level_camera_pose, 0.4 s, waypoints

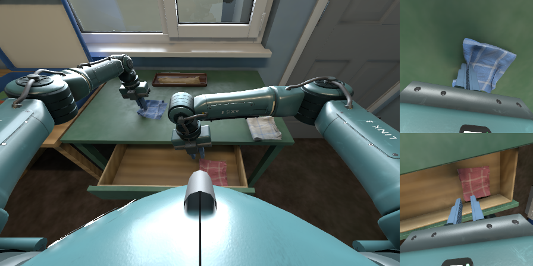R -7 426 261, 17 99 0, 99 -17 1, 21. L -270 444 536, 9 100 1, 100 -9 0, 3. Base. Head 0 50. Camera 1208, 0 76 65, 100 0 0
R498607315517599500599483501021 L433611384509600501600491500003 B500500500 E500500

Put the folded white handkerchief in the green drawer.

R506601319511599500599489501038 L433608384508600501600492500005
